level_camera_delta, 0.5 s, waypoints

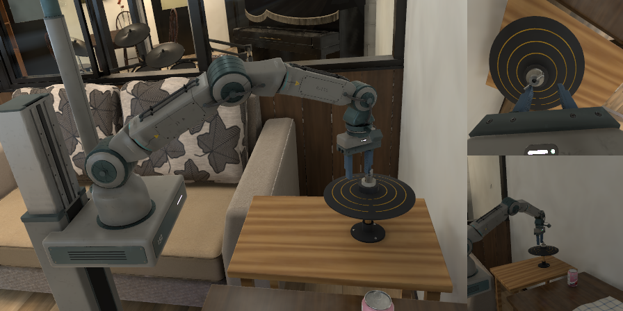R 286 576 1032, 0 100 -1, -95 -1 -31, 50. Base. Camera 1519, -5 42 90, 99 12 0

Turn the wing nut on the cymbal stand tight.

R497501455501525499501 B500500501
